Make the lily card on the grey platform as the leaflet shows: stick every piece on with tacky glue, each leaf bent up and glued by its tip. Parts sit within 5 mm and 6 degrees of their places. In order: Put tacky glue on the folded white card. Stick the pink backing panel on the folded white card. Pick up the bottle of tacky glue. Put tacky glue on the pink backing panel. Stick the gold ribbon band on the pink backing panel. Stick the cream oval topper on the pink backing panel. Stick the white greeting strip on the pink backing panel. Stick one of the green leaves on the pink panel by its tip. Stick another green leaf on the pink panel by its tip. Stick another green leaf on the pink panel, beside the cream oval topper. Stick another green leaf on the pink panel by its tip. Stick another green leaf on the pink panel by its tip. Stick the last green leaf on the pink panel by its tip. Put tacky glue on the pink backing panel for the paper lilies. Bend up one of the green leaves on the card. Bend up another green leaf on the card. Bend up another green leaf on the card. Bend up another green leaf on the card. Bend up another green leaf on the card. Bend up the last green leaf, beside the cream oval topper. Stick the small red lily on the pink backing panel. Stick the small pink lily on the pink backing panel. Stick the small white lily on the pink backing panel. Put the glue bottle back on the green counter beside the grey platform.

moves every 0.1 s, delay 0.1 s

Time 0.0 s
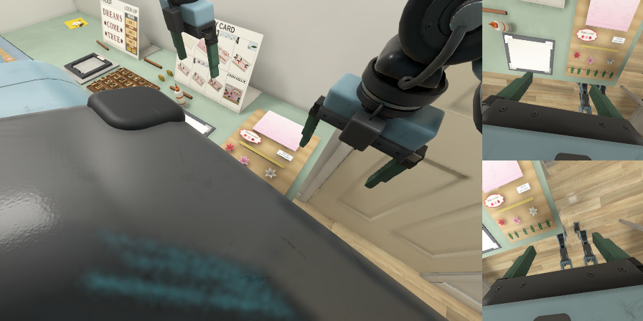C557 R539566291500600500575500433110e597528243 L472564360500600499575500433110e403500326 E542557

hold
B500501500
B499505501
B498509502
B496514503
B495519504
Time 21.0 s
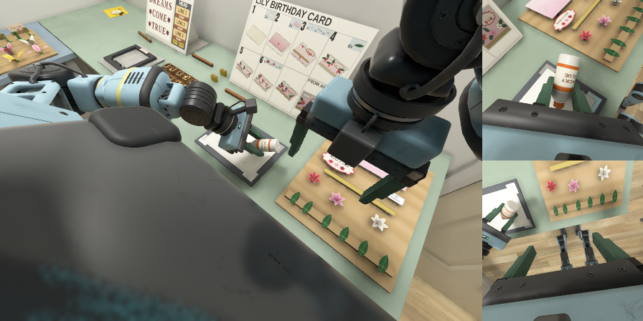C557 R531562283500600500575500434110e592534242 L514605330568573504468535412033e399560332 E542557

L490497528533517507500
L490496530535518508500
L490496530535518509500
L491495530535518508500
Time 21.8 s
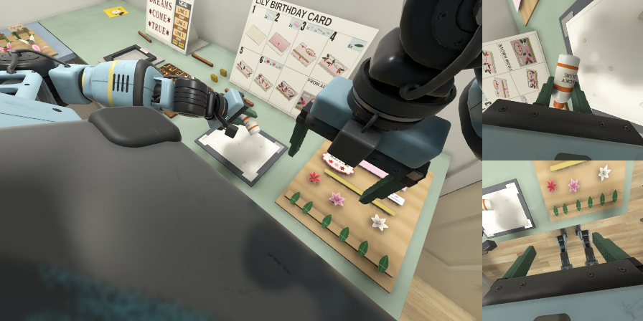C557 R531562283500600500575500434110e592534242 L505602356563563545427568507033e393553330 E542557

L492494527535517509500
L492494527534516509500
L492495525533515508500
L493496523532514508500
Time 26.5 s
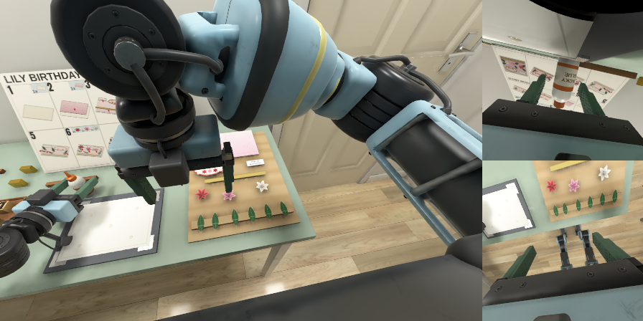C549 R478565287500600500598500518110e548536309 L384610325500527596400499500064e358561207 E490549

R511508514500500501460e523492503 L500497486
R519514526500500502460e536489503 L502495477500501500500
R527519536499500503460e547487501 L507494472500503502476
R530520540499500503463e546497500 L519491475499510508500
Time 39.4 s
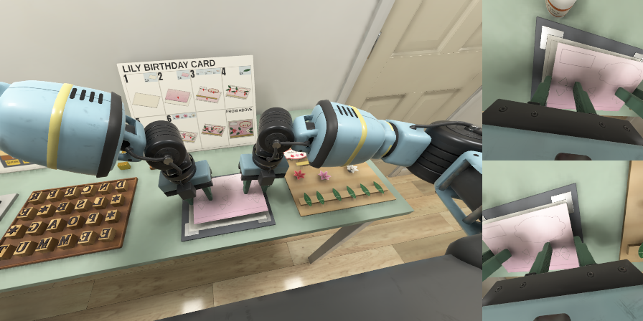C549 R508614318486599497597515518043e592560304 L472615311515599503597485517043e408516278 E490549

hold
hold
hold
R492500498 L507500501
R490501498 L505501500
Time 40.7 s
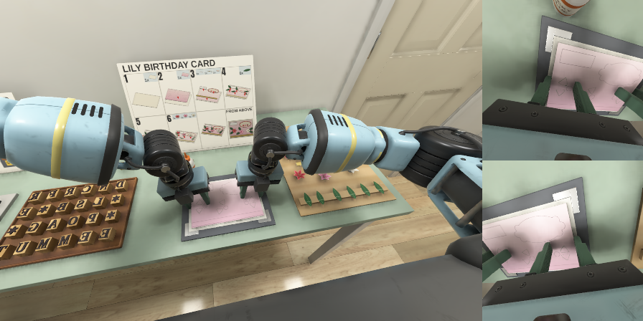C549 R505618317485599498597515517043e590562304 L469619311515599502598485516043e404521278 E490549

hold
hold
R496499499 L504499500
R499498499 L501498499
R502497500 L498497499
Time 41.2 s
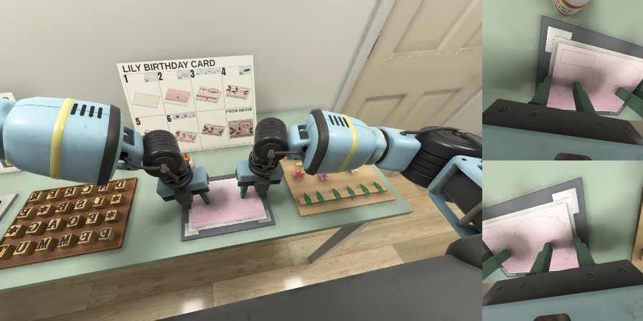C549 R506618317484599498597516517041e591562304 L469619311516599503597484516041e403521278 E490549

R504497500 L496497499
R504499501 L496499499
hold
R501500500
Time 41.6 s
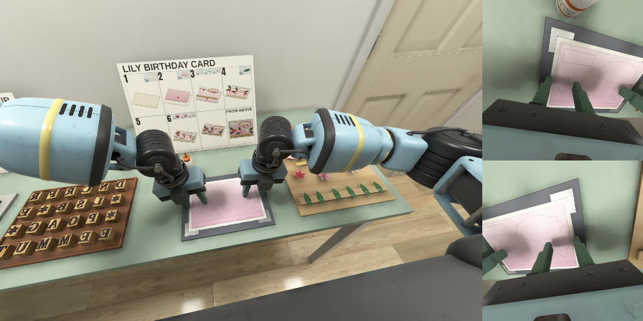C549 R507617317483598497597517517040e592562303 L468618310517598503597483515040e401521277 E490549

hold
R500499500 L500499499
R500495500 L500495500
R502489501500501499485 L500490500500499499526
R510485505500508497500 L499486501499496496500
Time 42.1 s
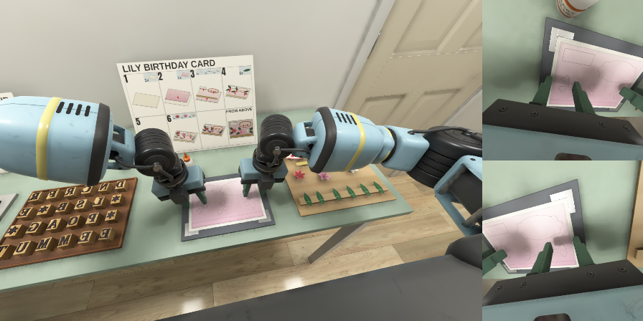C549 R508615317483599497597517516030e593561303 L468616310518598503597482516044e401520276 E490549

R520484512500516494500 L498483502498491493500
R536487521499528490500 L496485503497483487500
R550492528498538489500 L494489505495475482500e467509480
R553495530498541492500 L493492506493472478500e466514478
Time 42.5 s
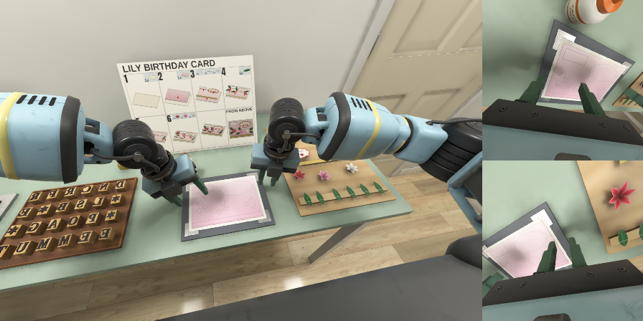C549 R523609326496600500597504476025e599556302 L466610312535594505585466541066e390522270 E490549

R552498529499541496500 L494492506493471477500
R553500531499543498500 L494493506493470477500
R554502531500544499500 L493495506492470476500
R552504530500542500500 L493496507493471476500
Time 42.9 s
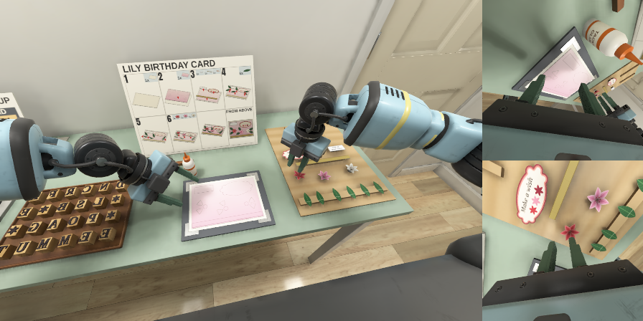C549 R546609339500600499562500422025e610554296 L463607315561577517542450576066e376530259 E490549

R547506528500538500500 L494497507493472477500
R536506522501530499500e510497493 L494497507493472477500
R525505514501520499500 L493497508493471477500
R512502507500510500500 L492497509493471476500
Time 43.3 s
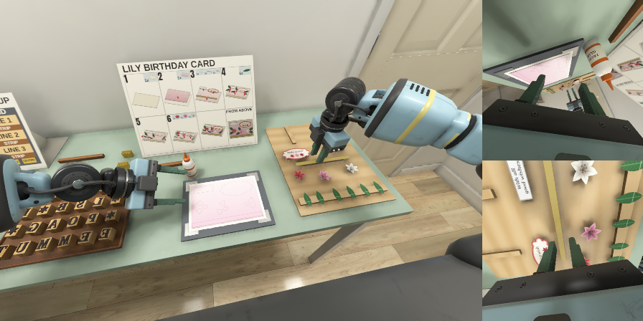C549 R562611349500600500521500402025e615554292 L460606318572557540488454588066e369537250 E490549

R504500502500503500500 L492498510493471476500
L490500512493470476500e497510496
L490500513494470477500e498517497
L489502512494472478500e499521498
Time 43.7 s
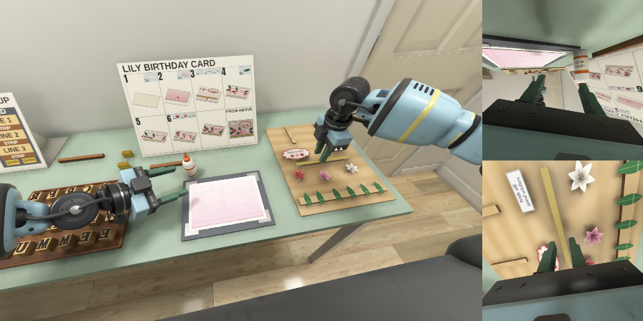C549 R563611350500600500518500402025e615554292 L456605323565537567437477574066e367542248 E490549

R499500500 L489501511496475480500e501520500
L491501508497481484500
L494500506499487489500
L497501503500493495500
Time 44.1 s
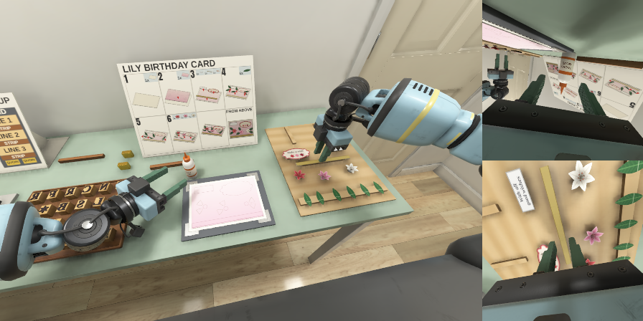C549 R563612350500600500518500402025e615554292 L452606326550526583415499552066e368550248 E490549

hold
L500500500500500500500
L500500500
L501500501
L504501506
L507503512
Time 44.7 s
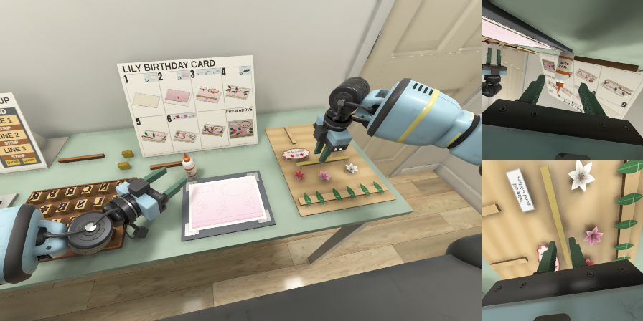C549 R563612350500600500518500402025e615554292 L452606327549526584414500550066e369551249 E490549

L512505520
L515506525
L515506525
L513505521
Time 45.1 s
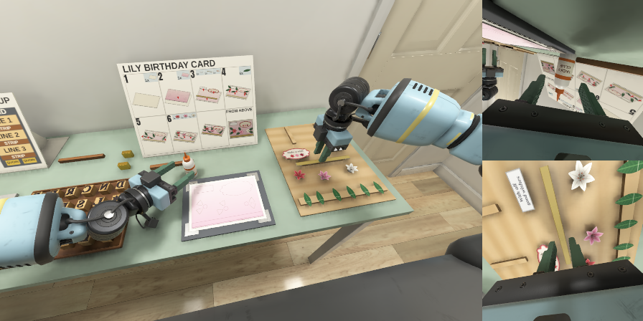C549 R563612350500600500518500402025e615554292 L458608336549526583414500550066e375553258 E490549

R500500500 L509504514
L505503508
hold
hold
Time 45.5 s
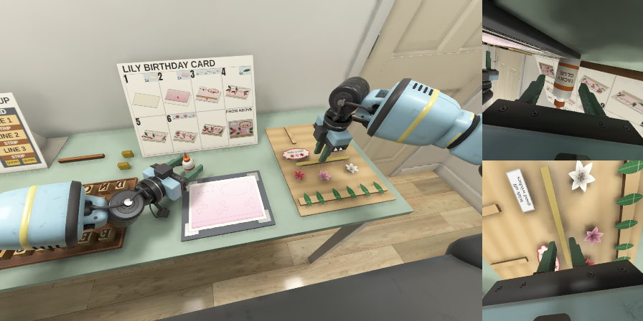C549 R563612350500600500518500402025e615554292 L461610342549526583414500550066e378554261 E490549

hold
L499499500500500500460
L500500500500500500460
L500500500500500500460e501497502
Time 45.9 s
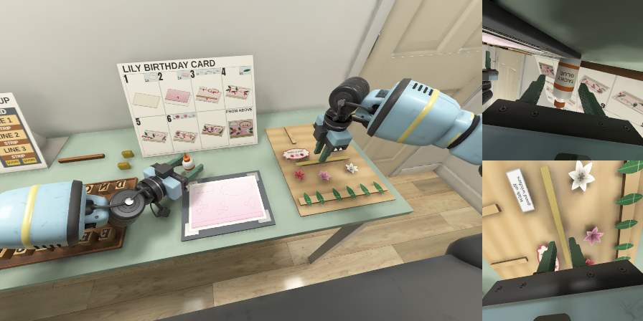C549 R563612350500600500518500402025e615554292 L461610342549526584414500550050e378554261 E490549

L500500500500500500460
L500500500500500500490
L500500500500500500490
L500500500500500500490
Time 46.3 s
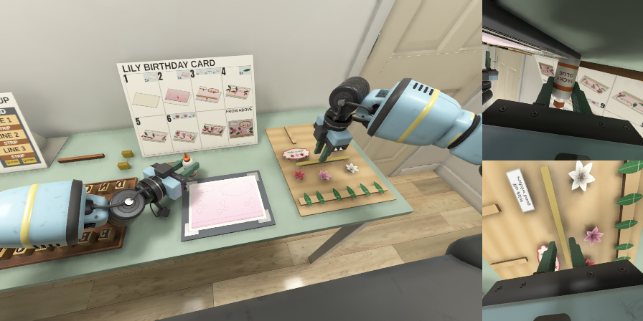C549 R563611350500600500518500402025e615554292 L461609342549526583414500550033e379553262 E490549

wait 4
L500496500
L499491498
L496485493
L495481488499500499500
L497481486494498493500
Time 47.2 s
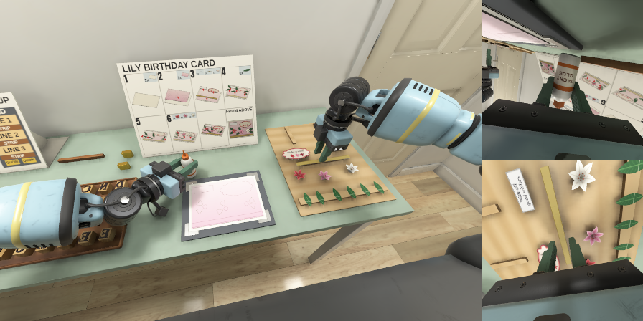C549 R563611350500600500518500402025e615554292 L460605340549526583414500550033e376549259 E490549

L502486487488496486500
L510493492482493479500
L517499497477491473500
L521502499475489471500e507504509
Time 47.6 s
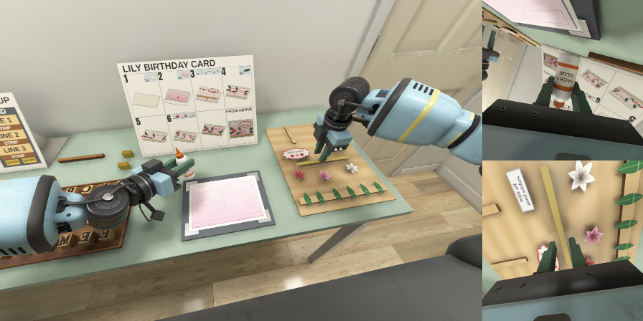C549 R563611350500600500518500402025e615554292 L462600335549532581414532539033e375548258 E490549

L521503499474489471500e510504511
L520502499475488473500e508505509
L519502499476487474500e509507509
L519503499475486474500e509507509
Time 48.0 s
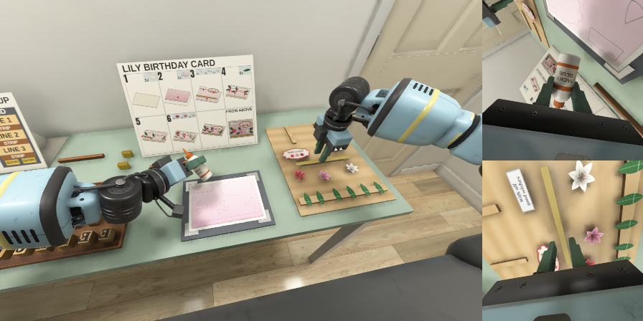C549 R563611350500600500518500402025e615554292 L471601335550541576434575503033e379550262 E490549

L520503499474485473500e511508510
L520502499474484474500
L520502499474484474500
L520502499474484475500
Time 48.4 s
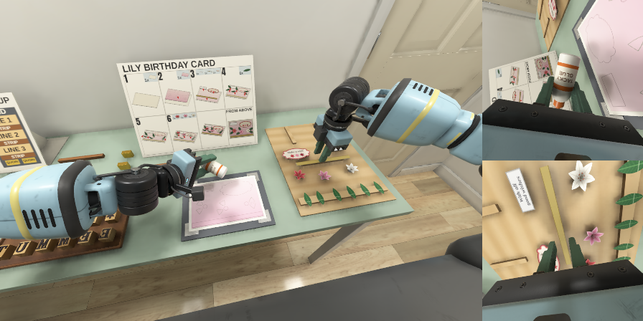C549 R563612350500600500518500402025e615554292 L480602334551550570473587458033e384554267 E490549

L518502500475483477500
L519502499475482478500
L520503499474480477500
L520502499473479477500e517515508
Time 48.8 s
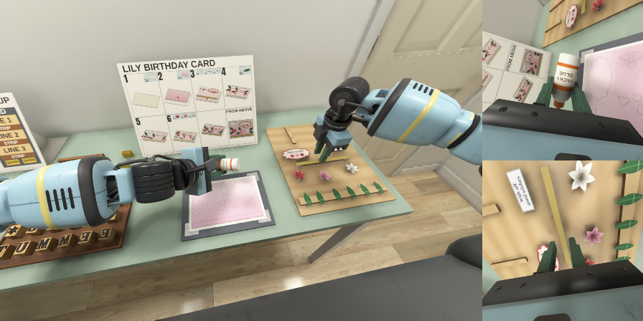C549 R563611350500600500518500402025e615554292 L489603334552558563518565426033e390561270 E490549

L520502499473479478500e518514508
L520502499474479480500e518516507
L518505499476480481500e518518505
L514509499482484486500
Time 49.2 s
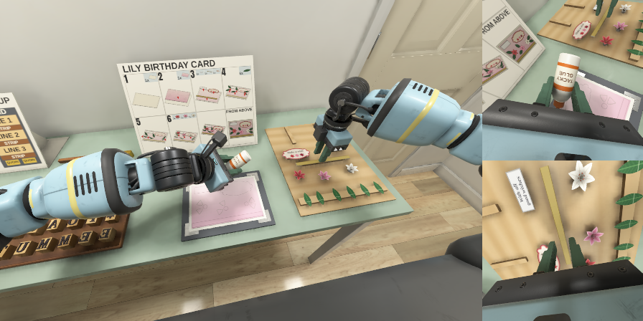C549 R563612350500600500518500402025e615554292 L498604334553565555558520421033e398568273 E490549

L509513499488490491500
L504513500494495495500
L501510500
L500506500
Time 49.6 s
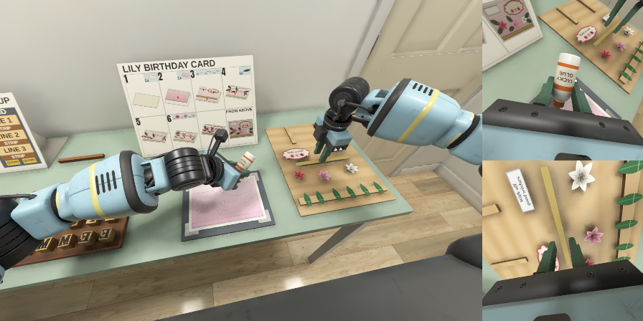C549 R563612350500600500518500402025e615554292 L501610333553567552570500429033e401574273 E490549

hold
L500500500
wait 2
L500502500
L500505500
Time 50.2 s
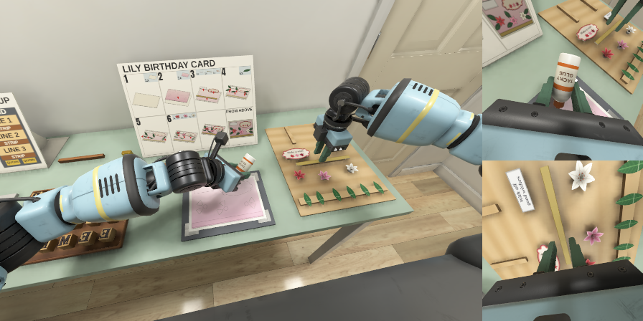C549 R563612350500600500518500402025e615554292 L501611333553567552570500428033e401574272 E490549

L500509500
L500510501
L500508501
L500504500
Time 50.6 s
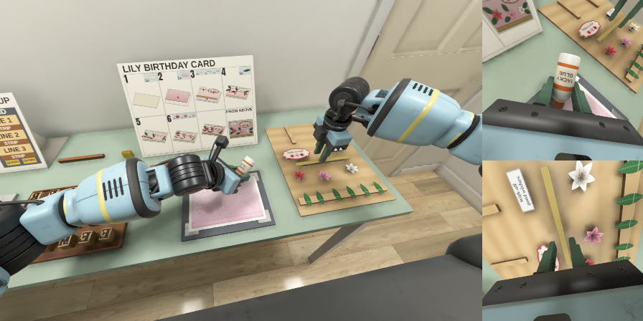C549 R563612350500600500518500402025e615554292 L501615334553567552570500428033e402576272 E490549

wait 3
L500501500
L500502500
hold
hold
L501497500
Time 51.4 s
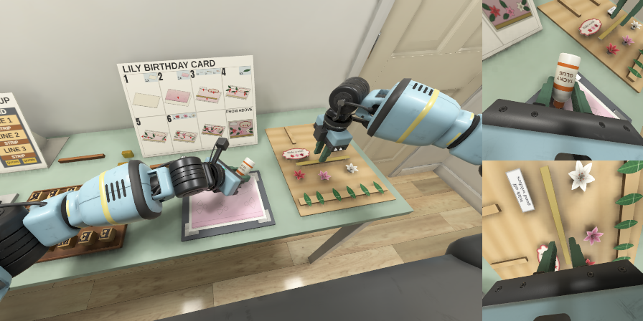C549 R563612350500600500518500402025e615554292 L501616334553567552570500428033e402576272 E490549

L506493501
L522493505
L535498507e532500516
L527503505500499500500
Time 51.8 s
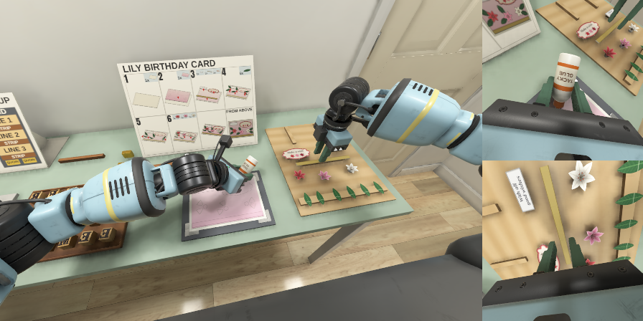C549 R563612350500600500518500402025e615554292 L508614335554567552570500428033e410576276 E490549

L509507502
L499506500500500500500
L499501499
L500496498
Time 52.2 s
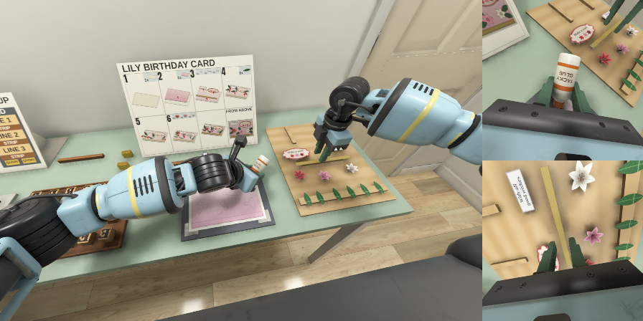C549 R563611350500600500518500402025e615554292 L512615336553567552570500429033e412577276 E490549

L503493494
L511494478
L519498463
L514504472
